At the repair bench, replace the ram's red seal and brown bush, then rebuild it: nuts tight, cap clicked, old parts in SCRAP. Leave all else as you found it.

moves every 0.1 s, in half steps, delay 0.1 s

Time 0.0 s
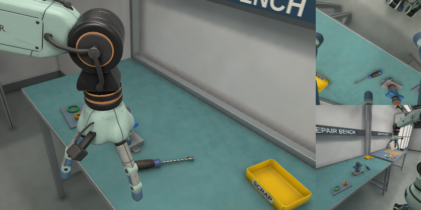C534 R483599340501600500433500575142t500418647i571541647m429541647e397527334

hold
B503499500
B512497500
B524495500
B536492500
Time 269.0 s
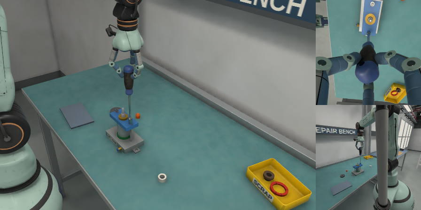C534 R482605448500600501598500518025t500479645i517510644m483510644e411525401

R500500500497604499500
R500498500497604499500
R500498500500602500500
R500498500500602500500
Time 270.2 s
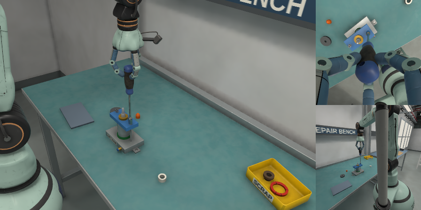C534 R483605449500600501446501416025t500479645i517510644m482510644e411525401

R500500500500520500500
R499498498500504500500
hold
Rt500515493i481490489m519486488
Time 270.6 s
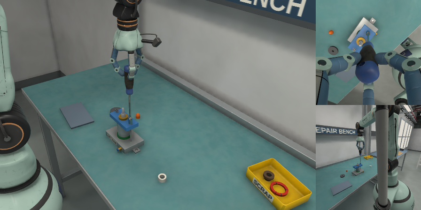C534 R483605449500600501432501427025t500479645i517510644m482510644e411525401

Rt500505498i493496497m507495497
Rt500499500i501500500m499500500
R500500500t500497500i503502500m498502500
Rt500497500i503502500m497502500
hold
Ri503502500m498501500
Rt500498501i503502501m497501501
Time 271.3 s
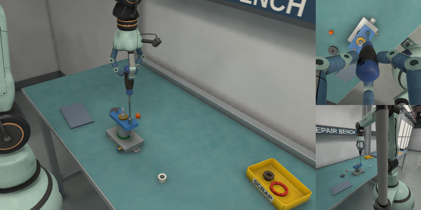C534 R483605448500600501432501427034t500474645i520512645m479513645e411525401

Rt500497501i504502501m497502501
Rt500497501i503502501m497502501
R500502500500492500500i503502501
R500502500500456500500i502501501m498501501
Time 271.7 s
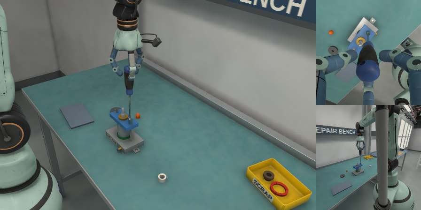C534 R483605448500600501432501426041t500471646i524514646m476514646e411525401

R500500500500420500500t500499500
R500500500501402502500
R500500500501398502500
R500500500500396500500
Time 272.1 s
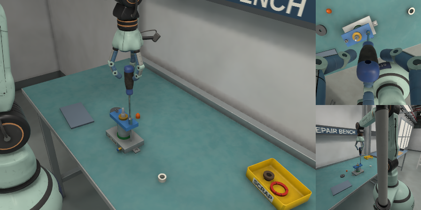C534 R482605448500600501485501401044t500470646i526515647m474515647e411525401

R500500500502396499500
R500500500502396499500
R500500500500398500500
R500500500500398500500
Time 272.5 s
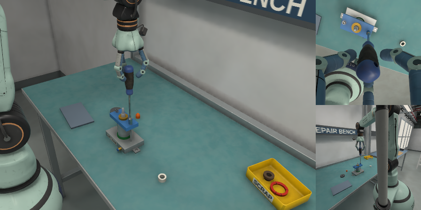C534 R483605449500600501559500419044t500470646i526515647m474515647e411525401

R500500500500396500500
R500500500500396500500
R500500500501396502500
R500500500501396502500
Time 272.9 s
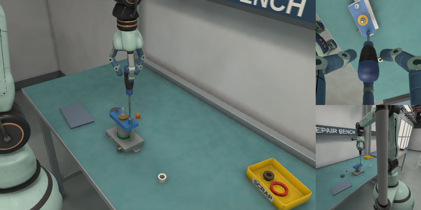C534 R482605449501600501596500474044t500470646i526515647m474515647e411525401

R502500499500398500500
R500500500500396500500
R500500500500398500500
R500500500500396500500
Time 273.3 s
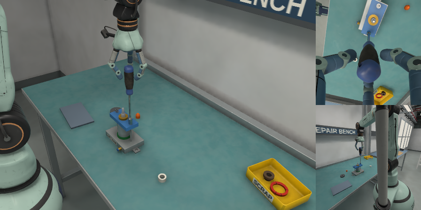C534 R483605448500600501582500557044t500470646i526515647m474515647e411525401

R500500500500398500500
R500500500500396500500
R500500500500396500500
R500500500500398500500
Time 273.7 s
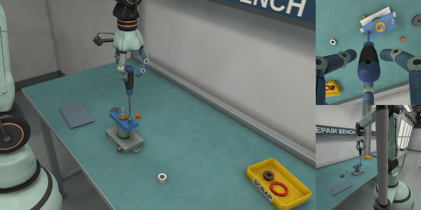C534 R483605448500600501529499596044t500470646i526515647m474515647e411525401

R500500500500396500500
R500500500500396500500
R500500500500398500500
R500500500501398502500
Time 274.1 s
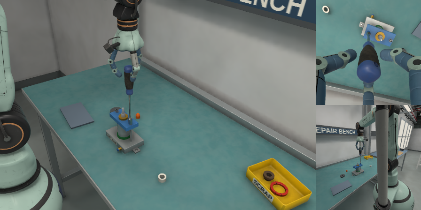C534 R483605448500600501445500584044t500470646i526515647m474515647e411525401

R500500500501402502500
R500500500500440500500
hold
R500500500502496499500
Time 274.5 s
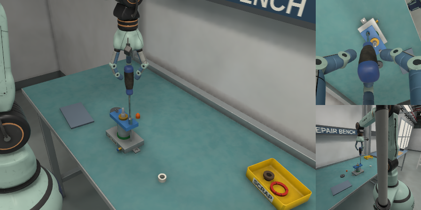C534 R483605448500600500409500542044t500470646i526515647m474515647e412525401

hold
hold
Rt500506500i495497500m505497500
Rt500510500i491495500
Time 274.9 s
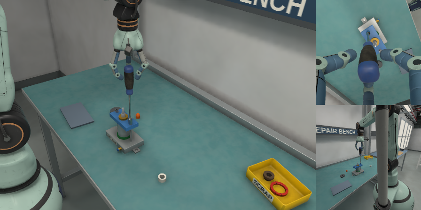C534 R483605448500600501409500541044t500470646i526515647m474515647e411525401

Rt500505500i496498500m505497500
Rt500505500i495497500m505497500
Rt500504499i494497498m506496498
Rt500514494i483490491m517490491
Rt500521489i474485483m526485483
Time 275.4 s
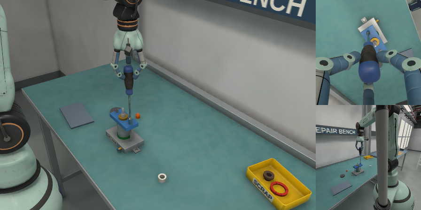C534 R483605448500600501409499541030t500478647i520511647m479512647e411525401

Rt500519490i476486485m524486485
R500500500498508501500t500513494i484490491m516490491
R500500500498544501500t500512495i485491492m515490492
R500498500500582500500i484490492
R500498500500600500500t500514493i482490490m517489490
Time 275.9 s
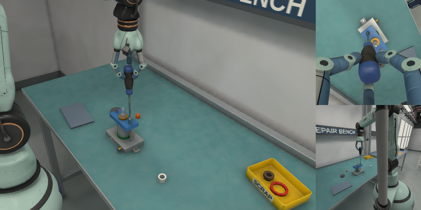C534 R483605448500600501416499554027t500479646i518510646m481512646e412525401

R500500500500602500500t500516492i480488489m519488489
R500500500500604500500t500518491i478487487m521487487
R500498500500604500500t500519490i477486485m523486486
R500498500498602501500i476486485m523485486
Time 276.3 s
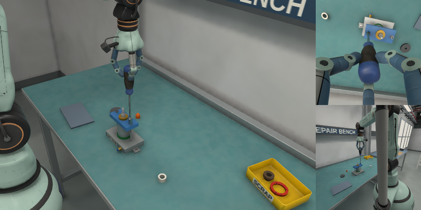C534 R483605448500600501476499597027t500479646i518510646m481512646e411525401

R500500500498604501500
R500500500500602500500
R500498500500604500500t500520490m523485485
R500498500500604500500
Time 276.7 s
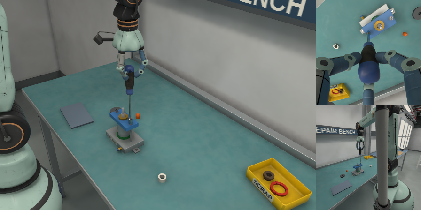C534 R483605449500600501541499591027t500480646i518510646m481512646e411525401

R500500500500602500500
R500498500500604500500
R500498500498604501500
R500500500498604501500
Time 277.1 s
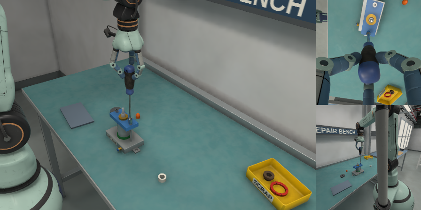C534 R483605449500600501596500527027t500480646i518510646m481512646e411525401

R500500500500602500500
R499498498499602498500
R499498498499602498500
R500500500500604500500
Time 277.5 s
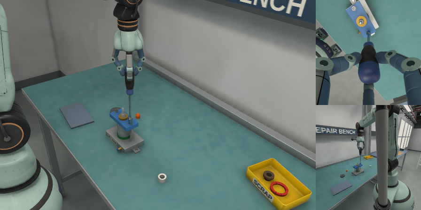C534 R483605448500600501588500453027t500480646i518510646m481512646e411525401

R500498500500604500500
R500498500498604501500
R500500500500604500500
R500500500500604500500
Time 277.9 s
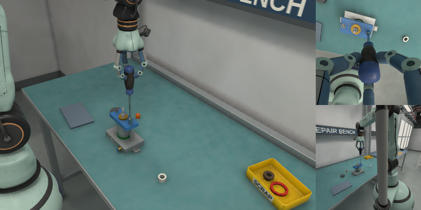C534 R483605448500600501530501405027t500480646i518510646m481512646e411525401

R500498500500604500500
R500498500498604501500i476485485m523484486
R498498501498596501500
R498498501500560500500
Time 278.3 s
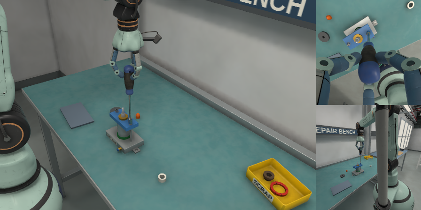C534 R483605449500600501463501407027t500480646i518510646m481512646e411525401

R500500500500522500500
Rt500517492i479487488m520485488
Rt500514494i484490491m515488491
hold
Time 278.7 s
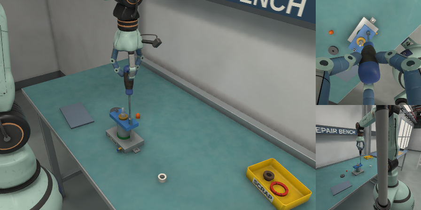C534 R483605449500600501432501427027t500480646i518510646m481512646e412525401

hold
R499496498
R500484500
R498470501500494500500
R496456504500472500500t500517492i481488489m519487489
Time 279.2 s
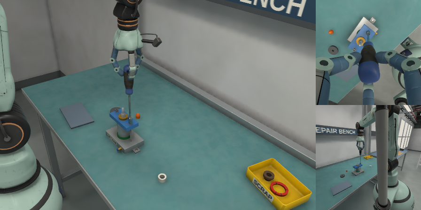C534 R483605448500600501432500427027t500479646i518510646m480511646e411525401

R492452511500444500500t500514494i485490492m515489492
R489462514500418500500t500515493i484489491m516488491
R487476515500402500500t500517491i482488489m518487489
R488486512500396500500t500519490i479486487m521486487
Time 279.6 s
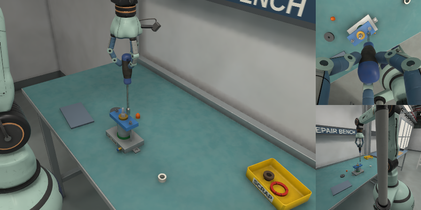C534 R481595450500600501464501407027t500479646i518510646m480511646e410525400

R490492512500392500500t500520490i478486486m522485487
R490494512501392502500t500521489i477485485m523485485
R490496512501392502500m524484485
R492496511501394502500
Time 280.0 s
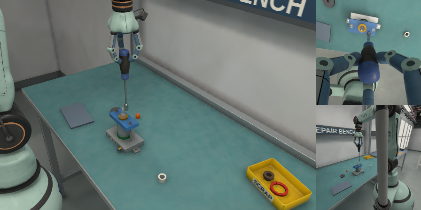C534 R479593453500600500542500409027t500479646i518510646m481511646e410525400

R492498511500394500500i477484485
R492498511502394499500
R491498509501392502500
R491498509501392502500
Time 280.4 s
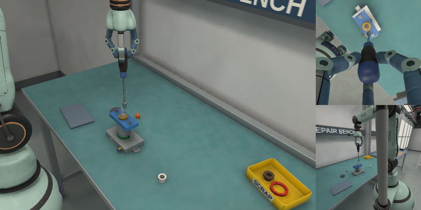C534 R477592455500600500590500457027t500479646i518510646m481511646e410525400

R492500511500392500500
R492500511500394500500
R491500509501394502500
R491500509501392502500
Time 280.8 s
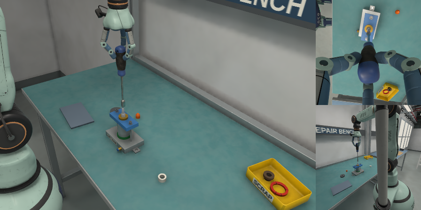C534 R475592457500600501594499535027t500479646i518510646m481511646e410525400

R492500511500392500500
R492500511500392500500
R493500508500394500500
R493500508500394500500
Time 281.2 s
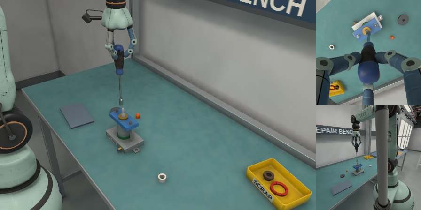C534 R473592460500600500530500595027t500479646i518510646m481511646e410525400

R492500511500392500500
R492500511500394500500
R492502511500394500500
R489502510501394502500
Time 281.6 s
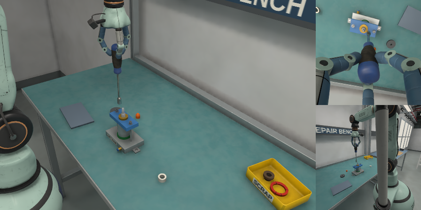C534 R471592462500600500453500588027t500479646i518510646m481511646e410525400

R490504512501392502500
R490504512500392500500
R488508512500394500500
R487512515500394500500
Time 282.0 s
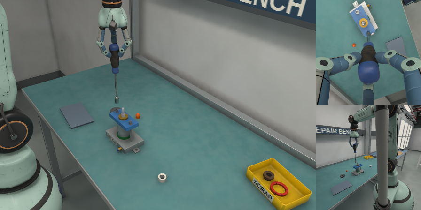C534 R469593464500600500404500527027t500479646i518510646m481511646e411525400

R487518515500400500500
R490524512500426500500
R495526507503456501500
R497516504503482501500
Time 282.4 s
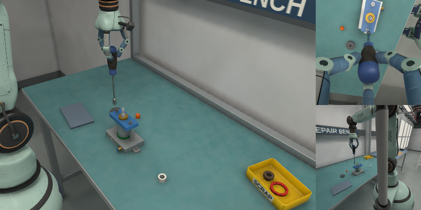C534 R467597467500600500409500459027t500479646i518510646m481511646e411525401

R498504501500496500500
hold
R500500500500500500500
hold
